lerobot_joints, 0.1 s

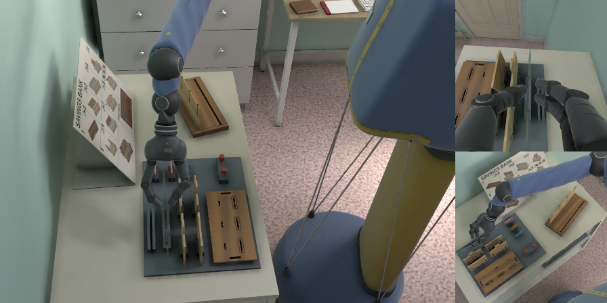R joints 79 4 -94 90 -51 -3 161, 657 387 952, -7 57 -82, 98 18 4, 14, tips 0 -19 176, 15 17 178, -15 17 178. Torso joints 793. Camera 466 1281 2110, 3 -69 -73, -99 -10 6
{"j1.pos": 79.2, "j2.pos": 4.2, "j3.pos": -94.3, "j4.pos": 90.5, "j5.pos": -50.5, "j6.pos": -3.1, "j7.pos": 160.8, "grip.pos": 9, "thumb_x.pos": 0.0, "thumb_y.pos": -18.8, "thumb_z.pos": 176.3, "index_x.pos": 15.2, "index_y.pos": 17.4, "index_z.pos": 177.9, "middle_x.pos": -15.2, "middle_y.pos": 17.4, "middle_z.pos": 178.1, "t1.pos": 793.2}

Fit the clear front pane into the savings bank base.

{"j1.pos": 78.3, "j2.pos": 4.1, "j3.pos": -94.7, "j4.pos": 89.9, "j5.pos": -50.0, "j6.pos": -3.5, "j7.pos": 159.8, "grip.pos": 9, "thumb_x.pos": 0.0, "thumb_y.pos": -18.8, "thumb_z.pos": 176.2, "index_x.pos": 15.2, "index_y.pos": 17.5, "index_z.pos": 177.9, "middle_x.pos": -15.2, "middle_y.pos": 17.5, "middle_z.pos": 178.0, "t1.pos": 793.1}
